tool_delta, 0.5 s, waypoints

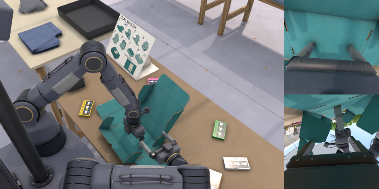R 51 1002 705, -57 7 82, -82 -13 -56, 110. L -41 1083 768, 0 100 0, 60 0 -80, 107. Base. Camera 1098, 0 71 70, 100 0 0

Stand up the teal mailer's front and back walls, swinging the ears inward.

R499517500499500505499 L501500510500501500500 B499501500
